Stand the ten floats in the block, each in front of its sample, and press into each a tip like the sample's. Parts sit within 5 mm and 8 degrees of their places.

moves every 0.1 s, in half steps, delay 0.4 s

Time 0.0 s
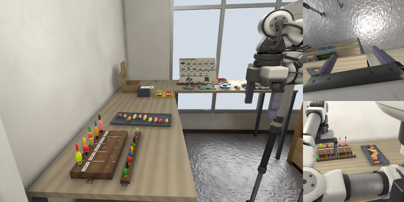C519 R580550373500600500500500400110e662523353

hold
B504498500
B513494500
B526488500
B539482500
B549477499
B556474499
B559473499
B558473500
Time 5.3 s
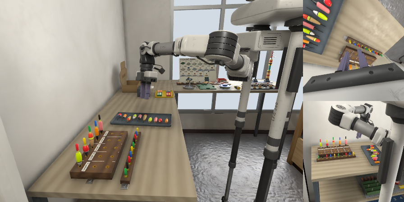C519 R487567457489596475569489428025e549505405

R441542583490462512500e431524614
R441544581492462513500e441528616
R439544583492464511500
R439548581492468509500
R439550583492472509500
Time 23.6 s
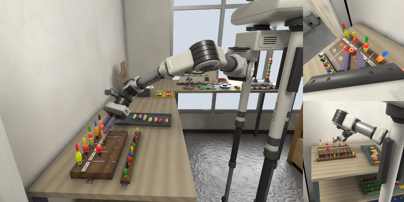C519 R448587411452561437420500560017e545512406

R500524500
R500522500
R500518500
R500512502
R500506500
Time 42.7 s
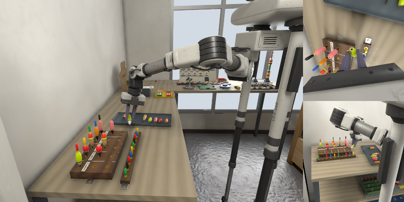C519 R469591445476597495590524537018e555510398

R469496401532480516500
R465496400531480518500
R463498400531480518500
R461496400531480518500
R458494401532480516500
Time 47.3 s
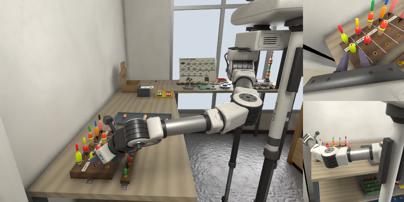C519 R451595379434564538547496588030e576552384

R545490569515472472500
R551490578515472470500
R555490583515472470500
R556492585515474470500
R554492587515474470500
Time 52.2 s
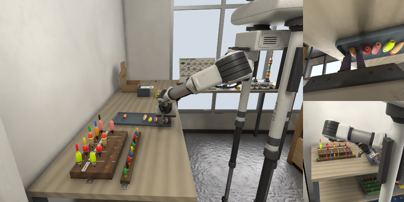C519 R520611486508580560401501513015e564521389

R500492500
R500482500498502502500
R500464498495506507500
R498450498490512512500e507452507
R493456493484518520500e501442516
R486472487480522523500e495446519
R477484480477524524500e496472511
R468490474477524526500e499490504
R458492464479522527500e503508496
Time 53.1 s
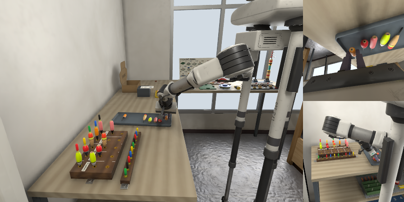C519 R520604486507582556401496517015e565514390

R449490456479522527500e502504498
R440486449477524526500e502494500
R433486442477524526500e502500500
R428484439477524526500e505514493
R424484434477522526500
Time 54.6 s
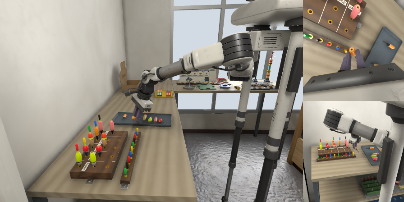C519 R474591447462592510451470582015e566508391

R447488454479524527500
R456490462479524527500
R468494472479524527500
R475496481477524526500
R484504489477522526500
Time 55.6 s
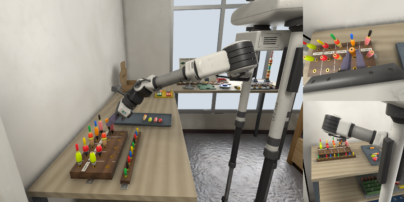C519 R449587427426567502499495600015e569516387

hold
hold
hold
R500506500
R500512500502500500500
R498516500
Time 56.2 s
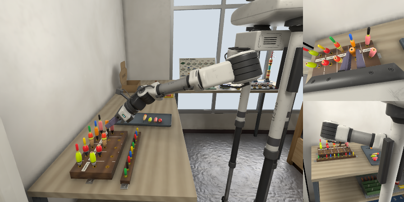C519 R449588427422562504505501600015e570520386

R498518498
R500518500e498508500
R500520500
R500522500
R500524500
R500520500
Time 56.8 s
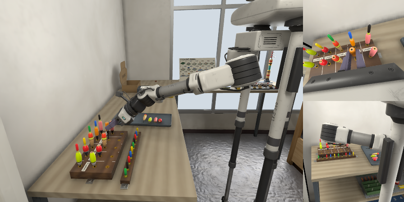C519 R449591427421562504505500600015e570523385

R500512500
R500506500
hold
hold
hold
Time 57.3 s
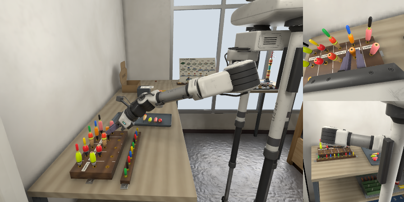C519 R449596427421562504505500600015e569528385

R500500500500500500512
hold
hold
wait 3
R504498499
R513494498
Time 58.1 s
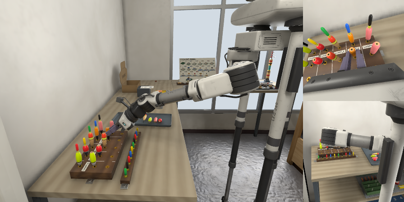C519 R449597427421562504505500600023e569528385

R525488498505496495500
R536482500510488488500
R540484503516480480500e508448503
R535490508518476477500
R527498517521476475500
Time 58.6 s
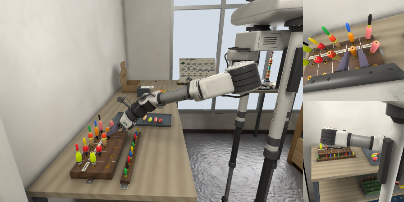C519 R450596426422562504505500600027e570528385

R526502525521476473500
R533504534521474473497
R539506541519474473500
R548506549519474473500
R555506556521474473500e488486510
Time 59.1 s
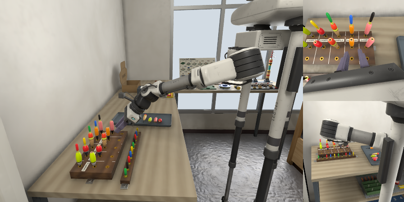C519 R459594429433575502486485598027e571518386

R562508564521474475500e488488510
R565508568521476475500
R568508573521476473500
R572510574521474473500
R572510574521474473500
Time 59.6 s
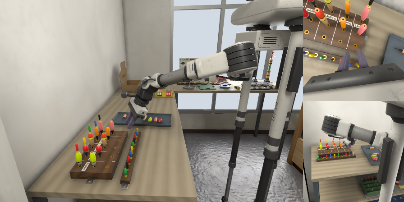C519 R473595442454589503456474586024e567513389

R570508573521476473500
R567508571521476473500
R566508566521474473500
R558508561521474475500
R551506556521476475500
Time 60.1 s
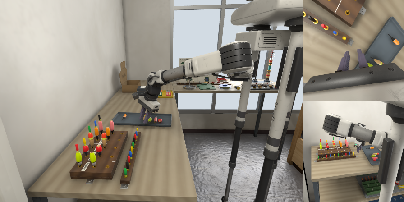C519 R491597461474596512433473569024e564514390

R545504546521476473500
R538504537521474473500
R527504529521474473500
R521506522521474473500
R514510515521476475500
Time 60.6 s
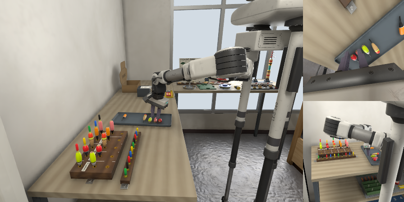C519 R505599475492596526414480547024e562518391

R509518508521476475500
R503518505518480479500
R500514502511486486500
R500508500505492493500
hold
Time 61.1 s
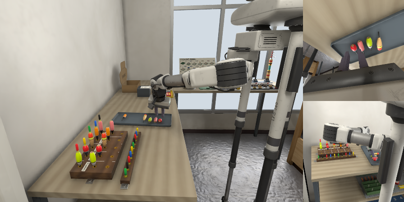C519 R510601481506590542403495524024e563527388

R500500500500500500500
R500500500
hold
hold
hold
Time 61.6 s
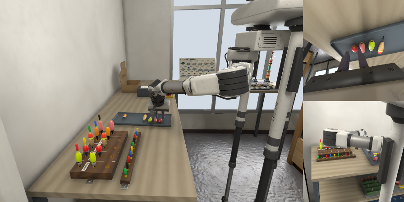C519 R511603481509588548401501517024e564531388

R499510504
R500520510500498500500
R503532517
R504536521
R503530517
R501518508
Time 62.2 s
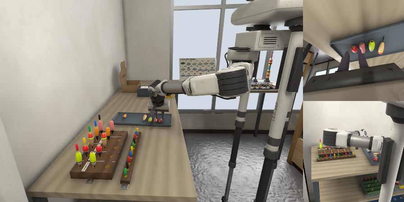C519 R511605482509588547401501517024e563532388

R500508502
hold
hold
R500500500500500500492
hold
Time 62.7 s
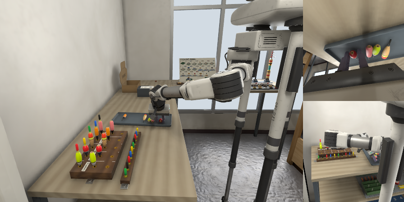C519 R511611485508588547401501517024e561534390

hold
hold
hold
hold
hold
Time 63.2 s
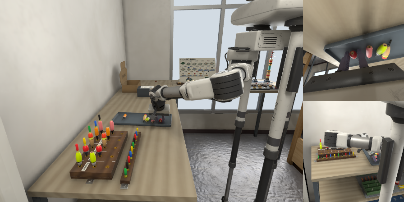C519 R511611485508588547401500517024e560534390

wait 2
R500490500
R498480498
R494458489496502501500
R484442473489504504500
R470436450480506509500
R458446428472508511500
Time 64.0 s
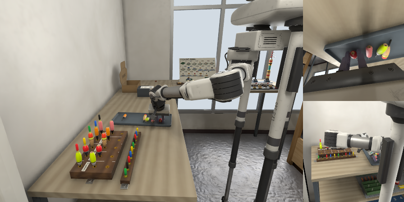C519 R511611485508588547401500517021e561534390

R452456416467510515500e502436511
R450466412463512516500e502440513
R449470410463512516500
R449472410463510516500
R449476410463510516500e500456514
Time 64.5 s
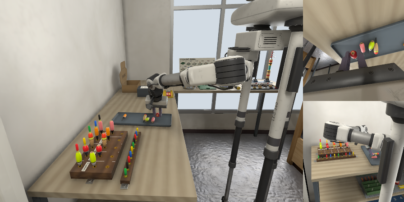C519 R506598475505593536402497520021e562521390

R449478410463512516500e499486506
R449482410463512516500e497494504
R447486409463510516500e497490506
R447490409461510515500e496502501
R448492412461512515500e496508499
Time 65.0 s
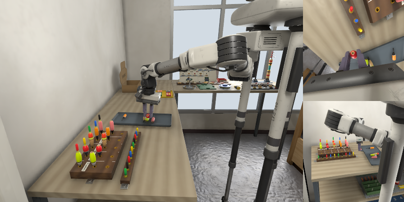C519 R492590453493600505405492532021e562508393

R448496412463512516500
R449498410462512518500
R448502412462512518500
R448506412463512516500
R448510412463510516500
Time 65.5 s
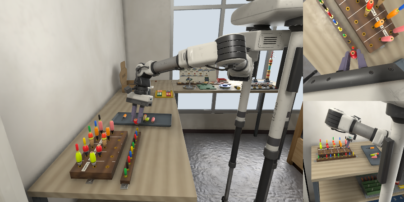C519 R478586427477593471411493545021e561507394

R450512414465510516500
R458516428467510515500
R469518446471510513500
R481516470482506509500
R492512488491502505500
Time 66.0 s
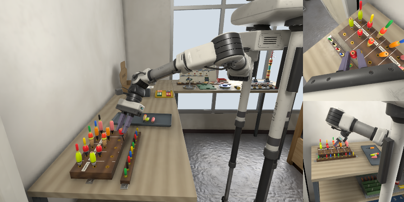C519 R464587405461575446417497555021e559508395

hold
hold
hold
hold
hold
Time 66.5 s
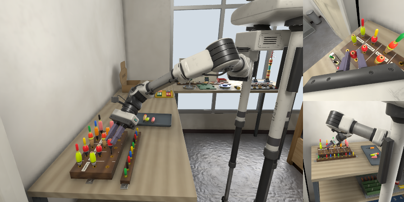C519 R458590395453561437420500560021e557512396

R500502500500500498500
R502506500
R502514500
R500520500
R498524500
R500524500
R502520500
R500512500
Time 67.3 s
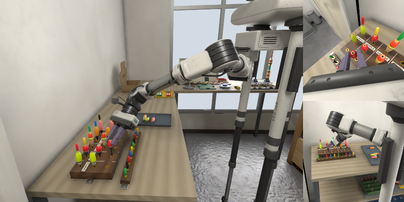C519 R459592395453562436420501560021e556513396

R500506500
hold
hold
hold
R500500500500500500512
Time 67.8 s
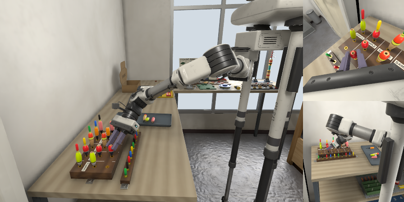C519 R458597395453561436420501560021e555516396

hold
hold
hold
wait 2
R502498502
R506494509
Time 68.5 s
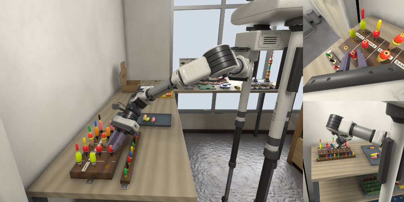C519 R459597395453561436420501560028e555516396

R515488521497506493500e501478506
R522484534493516484500e502460511
R523484543490528476500e510466504
R519490544489534470500e511488496
R514498547488538463490e504490501
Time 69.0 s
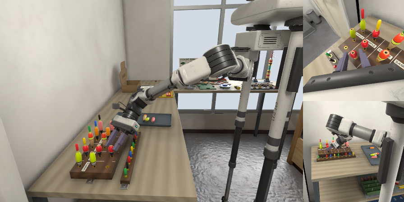C519 R459597396453561436420501560033e555516396

R512502557486540463500e497494504
R516504572486542463500e491500506
R520506581486540463500e483498513
R519506591486540463500e477508514
R520506597486540463500e467506525
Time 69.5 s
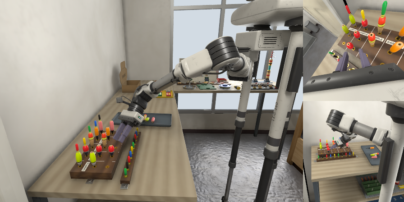C519 R464594406453566442438522576033e557510396

R523506599486540463500
R523506601486542463500
R523506601488540463500
R521506599488540463500
R523506599486540463500
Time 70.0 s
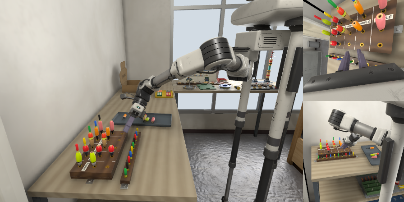C519 R469595429457575450484548586023e550509402

R523506599486540463500
R523506601486540463500
R521506599486540463500
R523506601486540463500
R521506599488540465500
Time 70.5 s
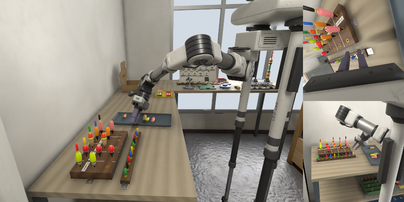C519 R475596452464582454527556578023e541507413

R521506599488540465500
R522506595486540463500
R521506587486540463500
R519506576486540463500
R514504561486540463500
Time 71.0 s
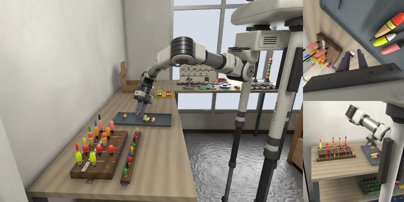C519 R481598481476586455572547551023e527510435

R510506546486542463500
R507512532488540465500e489510549
R505516519487538467500e492508543
R503518509489530472500
R502514502493520483500
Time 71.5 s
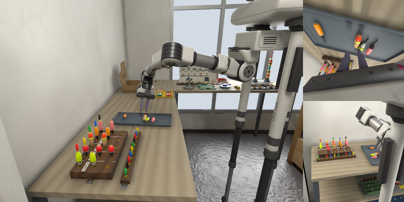C519 R486599499486586450595526519023e522513450

R500508500497510491500
hold
hold
hold
hold
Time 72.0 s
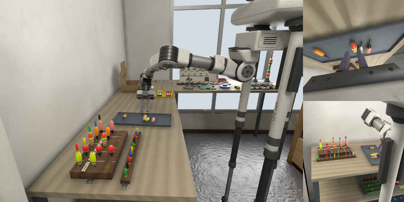C519 R487603504493583444599501489023e520517460

hold
R497510493500498500500
R496520487
R498532479
R498536475
R498528479
R498516489
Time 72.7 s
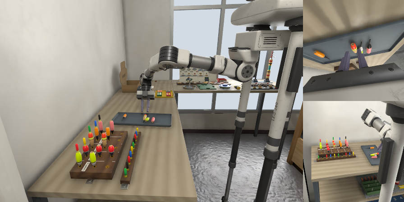C519 R487604503493583445599500488023e520517459

hold
R500502500
R500500500500500500491
hold
hold
